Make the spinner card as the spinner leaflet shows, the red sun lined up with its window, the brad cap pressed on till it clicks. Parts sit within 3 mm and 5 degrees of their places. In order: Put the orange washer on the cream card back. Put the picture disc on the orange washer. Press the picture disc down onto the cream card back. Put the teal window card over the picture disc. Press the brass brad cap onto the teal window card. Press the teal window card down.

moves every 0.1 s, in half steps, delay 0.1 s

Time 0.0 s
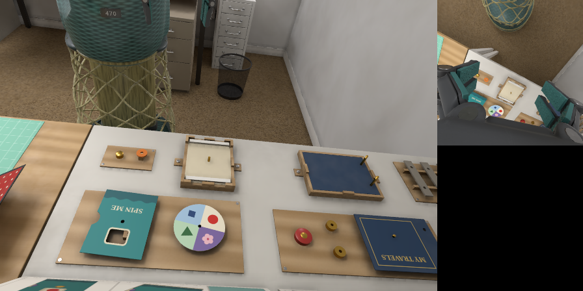C544 R485564413499600501598501522112e381450433

hold
R498506493
R493518481
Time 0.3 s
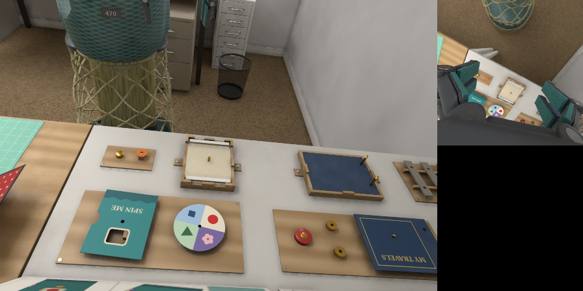C544 R485564413499600501598501522112e381450433

R486534461500502500500
R477550444500504500500
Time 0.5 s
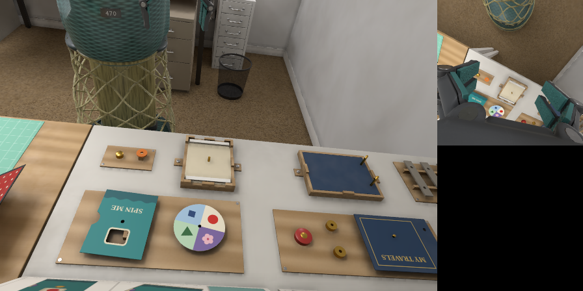C544 R484568409499600501598501522112e381451431

R475562434500508500500e500526460
R473568430500510500460e502530457
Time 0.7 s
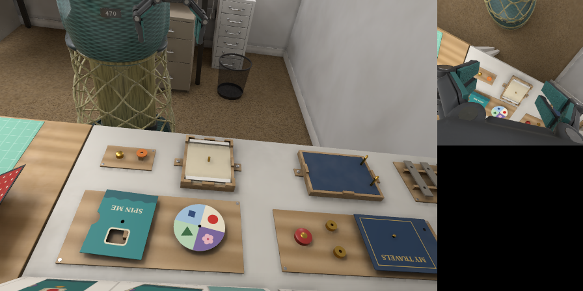C544 R481574402499600501598501519112e381454426

R473570430498510499460e504530459
R474570432498510499460e507530461
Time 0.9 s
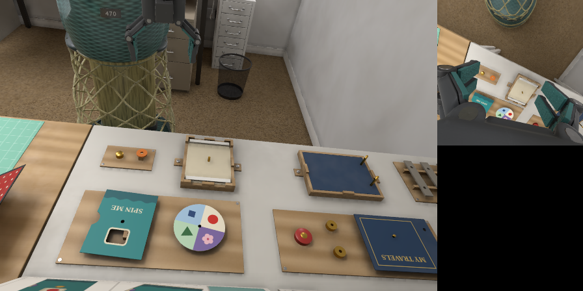C544 R478582394500600501599500515096e381458422

R474574435497510500460e511532462
R475578437497512500473
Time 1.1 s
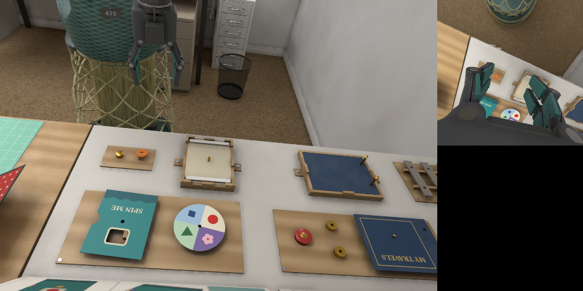C544 R475590387500600501599500512057e382462417

R477580441498512499500
R479582445498510499500
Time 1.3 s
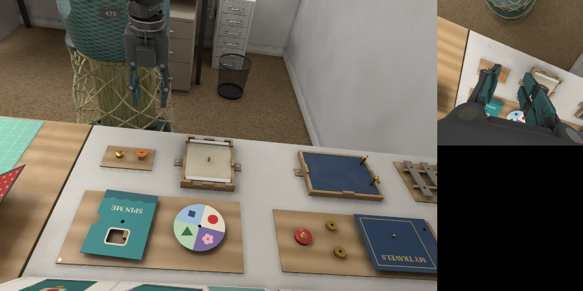C544 R473598381500600501600500507045e384466413

R482586453497510500500e524542460
R486588464497508500500e528544461
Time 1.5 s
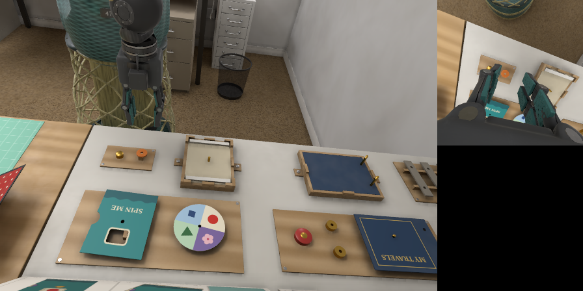C544 R471607375500600500600500504045e386470408

R491576477500506500500
R495554488
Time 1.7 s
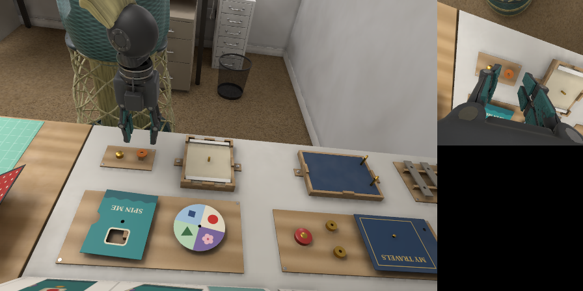C544 R470616373500600501600500501045e389475404

R498532496
hold
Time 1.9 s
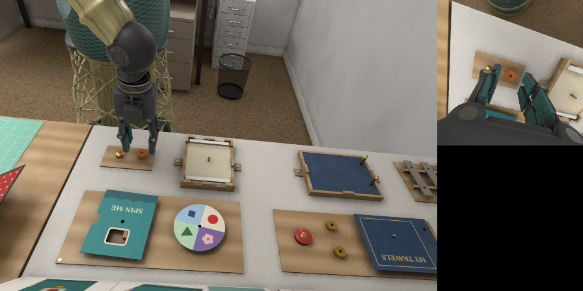C544 R470620372500600501600500501045e391477403

R502502501
hold
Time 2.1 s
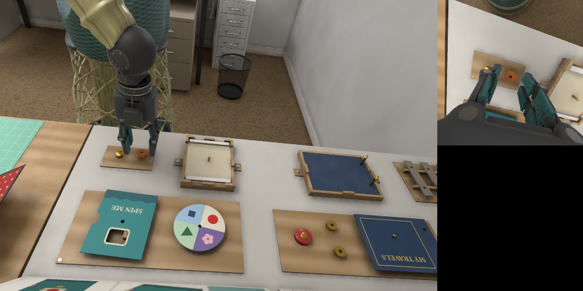C544 R470620372500600501600500501045e391477403

hold
R500508500
R502522501
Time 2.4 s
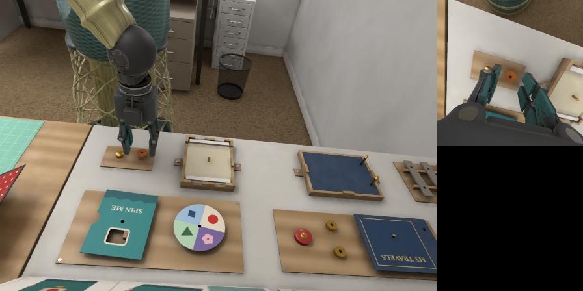C544 R470621372500600500600500501045e392477403

R502528501
R502522501
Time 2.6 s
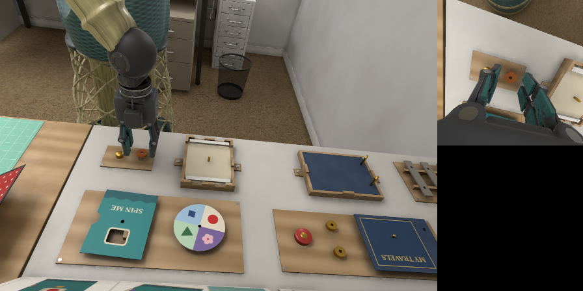C544 R470624372500600501600500501045e393478402

R500510500
hold
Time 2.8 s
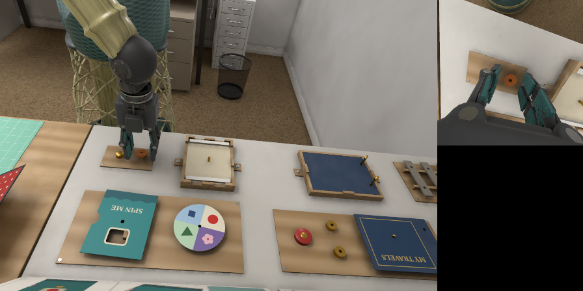C544 R470626372500600501600500501045e394479402

R500500500
R502500501497500500475
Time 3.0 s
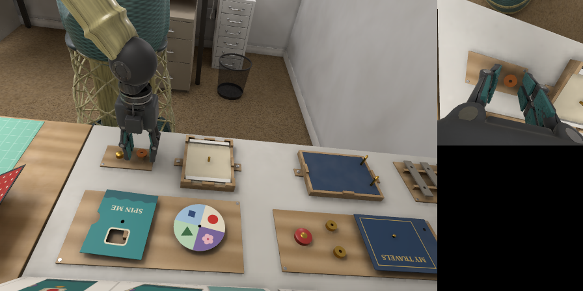C544 R470626372500600501600500501045e394479402

hold
R502500501500500500500
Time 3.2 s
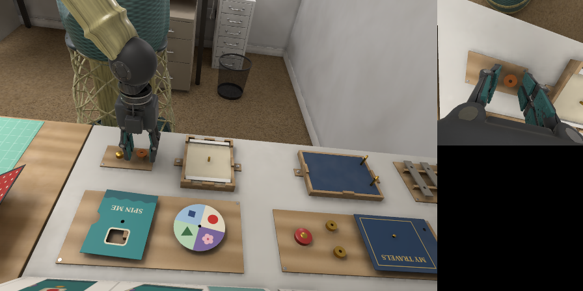C544 R470626372500600499600500501031e395478403

hold
R498496499
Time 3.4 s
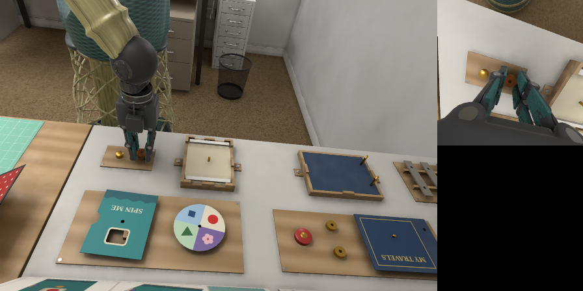C544 R470626372500600500600500501022e395479402

R500482500
R507468501e486490507
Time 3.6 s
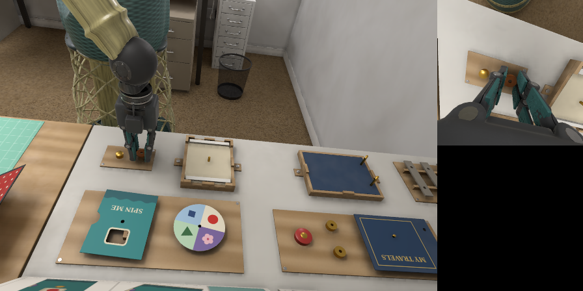C544 R470625372500600500600500501021e394478403

R531464500e500494506
R559468498e525502505
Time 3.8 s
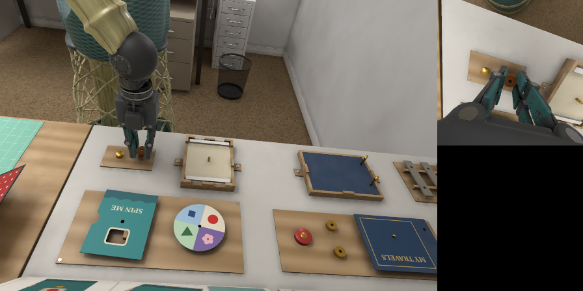C544 R472620372500600500600500501021e393477404

R585478496e548514502
R596488498e561524500
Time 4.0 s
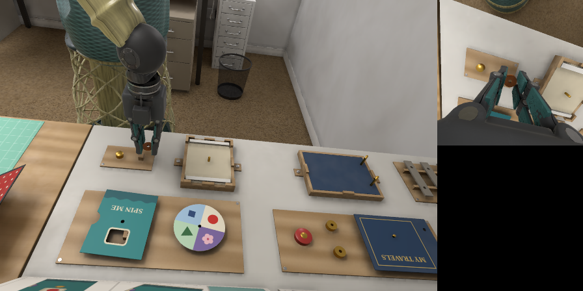C544 R479618372500600500600500501021e398478404

R598496497e567528499
R596500496e567532499
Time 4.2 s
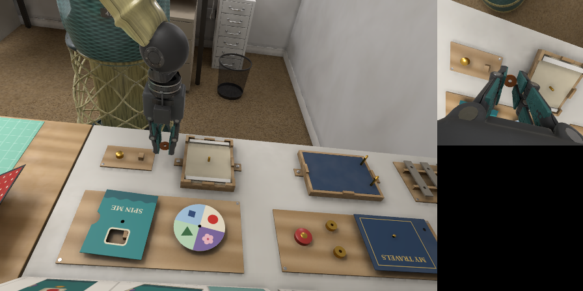C544 R489617372500600500600500501021e406481404

R593506499e567536499
R584510498e561536500
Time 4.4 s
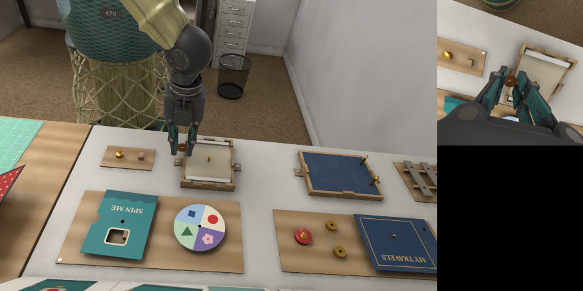C544 R502618371499600500600501501021e413485404

R561516497e545532499
R535516499
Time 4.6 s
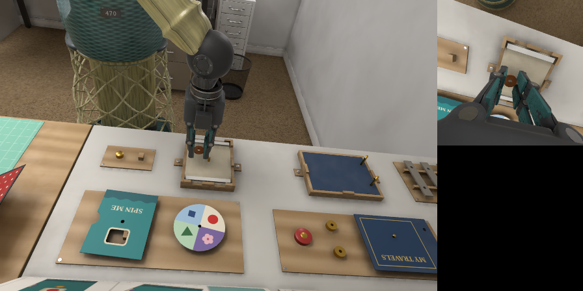C544 R508619371499600500600501501021e418489404

R516510500
hold
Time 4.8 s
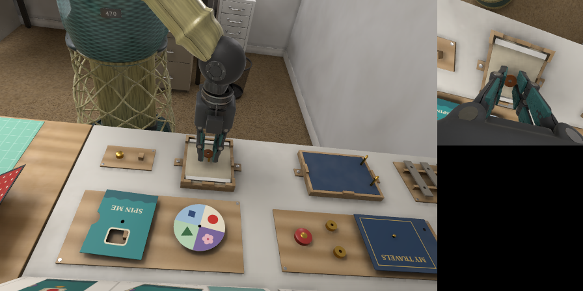C544 R511621371499600500600501501021e420491404

hold
hold
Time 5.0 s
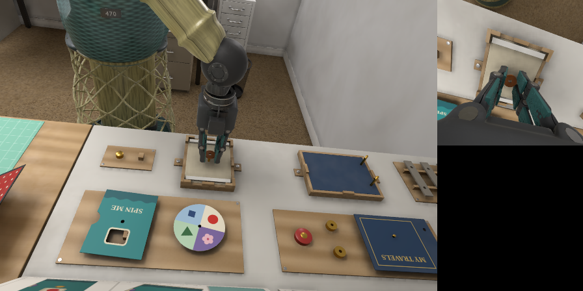C544 R511621371500600500600500501021e420491404

R498500499
R498502499
R498506499
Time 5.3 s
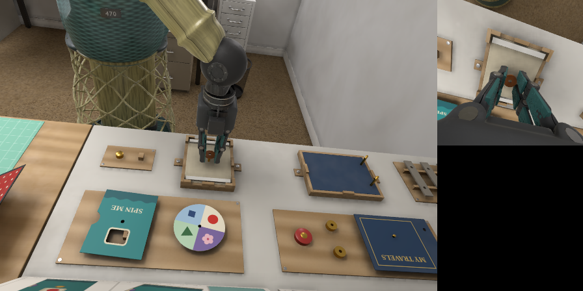C544 R511621371500600500600500501021e420491404

R500508500
R500508500
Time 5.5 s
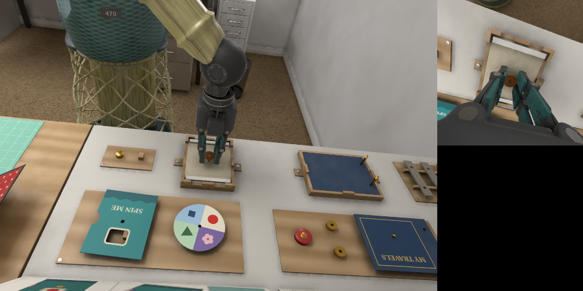C544 R511622371500600500600500501021e420491404

R500508500
R500508500
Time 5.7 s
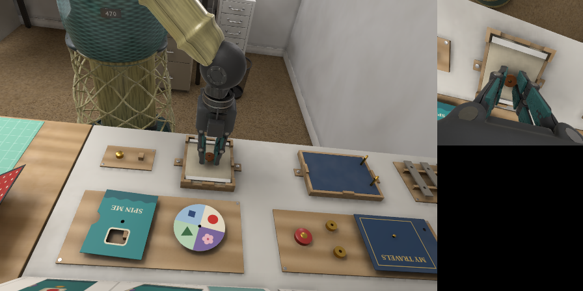C544 R511623371500600500600500501021e421491403

R500508500
R500510500
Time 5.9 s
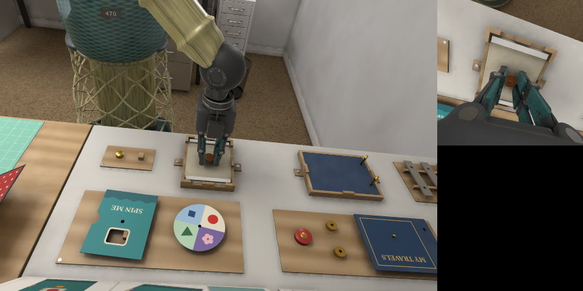C544 R511623371500600500600500501021e421492403

R500510500
R500508500
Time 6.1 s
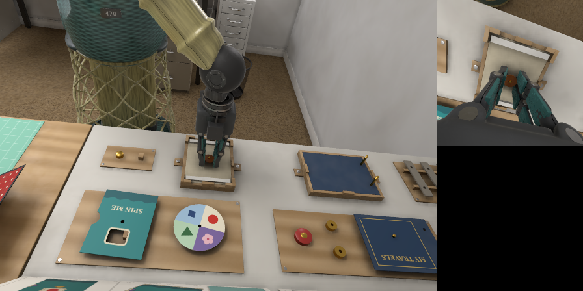C544 R511625371500600500600500501021e421493403

hold
hold
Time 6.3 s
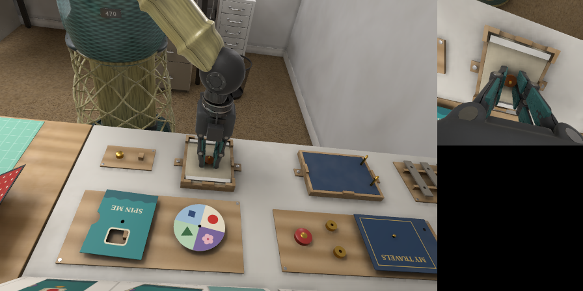C544 R511625371500600500600500501021e422493403

R499500502500500500514
hold
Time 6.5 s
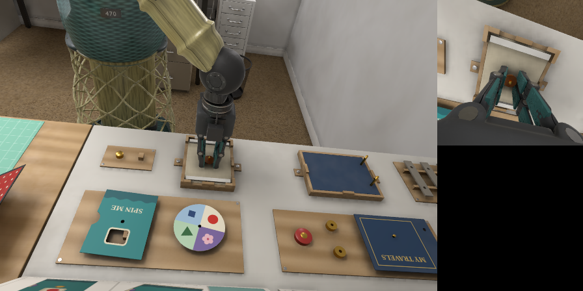C544 R511625371500600500600500501022e422493403

R500500500
hold
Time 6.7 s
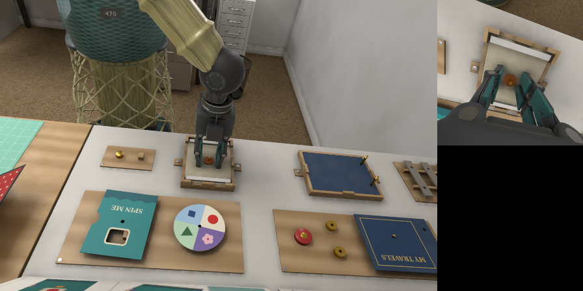C544 R511625371500600500600500501035e422493403

R500500500500500500540
R500488500500500500540
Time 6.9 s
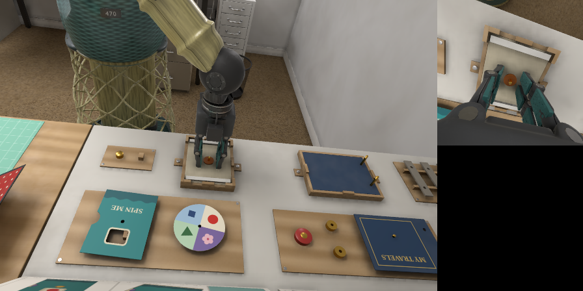C544 R511625371500600500600500501047e422493403

R500470500500500500540
R498462477500486500540
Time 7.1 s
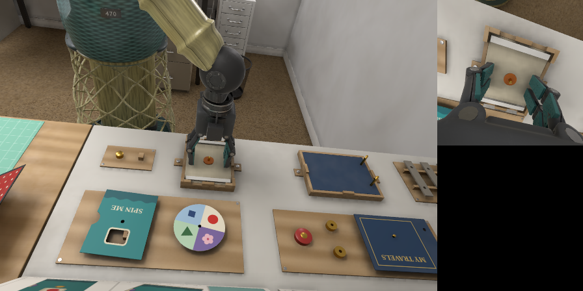C544 R511622371500600500600500501088e421491404

R496466444500464500500e463522466
R491482413500448500500e459548446
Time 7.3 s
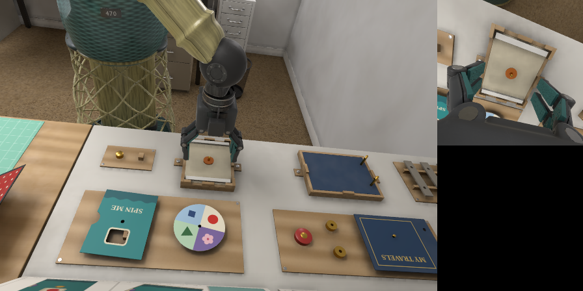C544 R510618363500600500598500518112e417493401

R488496397500440500500e463564442
R489504396499436502500e470572445
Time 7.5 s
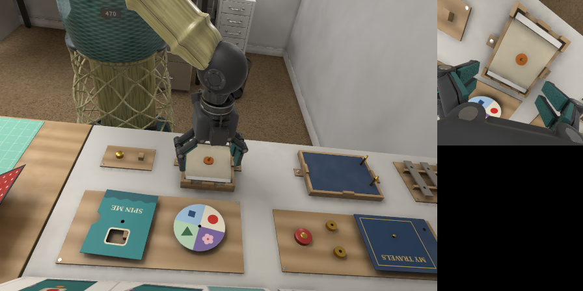C544 R510618354500600500594500535112e413499394

R491510397499436502500
R491518397500436500500
